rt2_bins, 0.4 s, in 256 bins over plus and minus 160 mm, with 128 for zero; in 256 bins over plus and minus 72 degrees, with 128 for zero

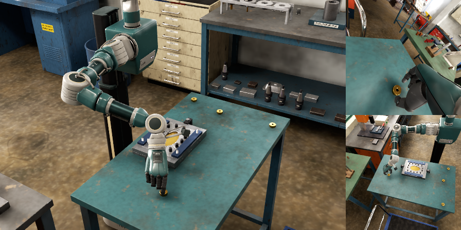R 502 -542 41, 0 0 -100, 50 -87 0, 24, tips 15 19 124, 15 74 125, 6 43 74, -10 40 66, -21 39 59. Base. Camera 1051 -1426 993, -42 74 -53, 88 48 -3

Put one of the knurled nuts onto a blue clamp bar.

0 128 127 114 128 128 128 212 128 132 128 128 124 128 128 128 128 128 128 128 128 128 128 128 128 128
